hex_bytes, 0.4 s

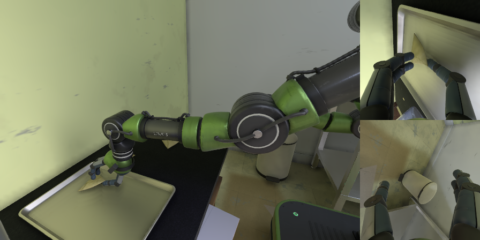R 413 462 839, 2 76 65, -21 -63 75, 126, tips 0 -75 146, 12 74 147, -12 74 147. L -287 392 449, -72 68 16, 66 73 -15, 25, tips 0 22 146, 12 -20 147, -12 -20 147. Camera 1003, -2 39 92, 100 4 0

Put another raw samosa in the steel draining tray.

8008008008008008000008008008008008008008008008007FA86478A800800800CD6800800800800800800800800800
